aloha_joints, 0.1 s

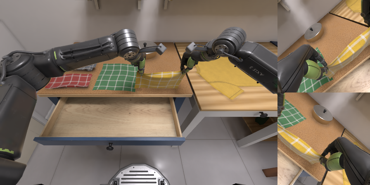R joints 74 54 -62 107 -115 75 -139, 530 -217 944, -1 9 -100, 98 18 0, 0, tips 16 45 122, 16 60 124, 6 45 62, -10 43 56, -22 42 51. L joints 89 21 -82 98 57 -79 70, 529 -18 942, 0 -9 -100, -98 18 -1, 0, tips 14 -39 123, 16 -54 124, 7 -45 63, -10 -43 56, -22 -42 51. Torso joints 341. Base. Head 0 50. Camera 100 -2 1305, 64 0 -77, 0 -100 0
[1.547, 0.363, -1.425, 1.714, 0.988, -1.374, 1.219, 0.00, 0.014, -0.039, 0.123, 0.016, -0.054, 0.124, 0.007, -0.045, 0.063, -0.010, -0.043, 0.056, -0.022, -0.042, 0.051, 1.292, 0.951, -1.076, 1.872, -2.002, 1.315, -2.431, 0.00, 0.016, 0.045, 0.122, 0.016, 0.060, 0.124, 0.006, 0.045, 0.062, -0.010, 0.043, 0.056, -0.022, 0.042, 0.051, 0.341, 0.000, 0.000, 0.000, -0.002, 0.874]

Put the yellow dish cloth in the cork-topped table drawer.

[1.531, 0.431, -1.420, 1.845, 0.980, -1.411, 1.270, 0.00, 0.016, -0.047, 0.120, 0.018, -0.047, 0.122, 0.007, -0.045, 0.063, -0.010, -0.043, 0.056, -0.021, -0.041, 0.051, 1.271, 0.973, -1.079, 1.987, -2.021, 1.331, -2.355, 0.00, 0.016, 0.050, 0.120, 0.016, 0.054, 0.122, 0.006, 0.045, 0.062, -0.010, 0.042, 0.056, -0.021, 0.041, 0.051, 0.341, 0.000, 0.000, 0.000, -0.004, 0.874]
